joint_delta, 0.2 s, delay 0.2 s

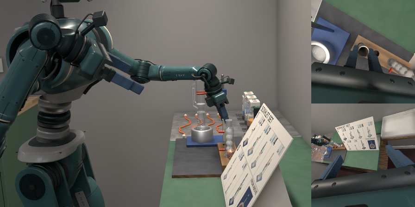R joints -14 53 64 125 -76 91 1, 339 -400 447, 70 48 -53, 40 -88 -27, 110. L joints 41 52 -44 87 -131 78 44, 541 388 148, 31 11 -94, 35 -94 0, 25. Torso joints 488. Base. Camera 546 -1320 580, -16 97 -20, 99 15 -6

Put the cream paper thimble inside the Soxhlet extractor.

L581524528550552616496499 B500500500
